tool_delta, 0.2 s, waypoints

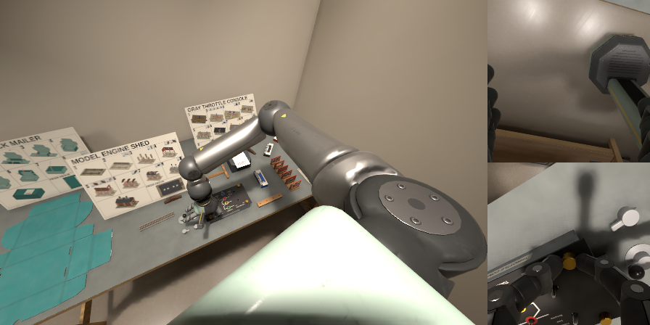R -143 682 290, 1 100 1, -100 1 -3, 11, tips 0 -15 145, 23 102 129, 0 14 147, -23 102 129. L -547 356 -134, 0 100 0, 82 0 57, 126, tips 0 76 145, 23 -74 147, 0 -74 147, -23 -74 147. Base. Head -34 49. Camera 740, 0 75 66, 100 0 0

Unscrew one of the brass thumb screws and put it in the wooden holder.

R500500500500500446489t500507496i500494505m500486493r500494505 L500500500500500500500 B500500500
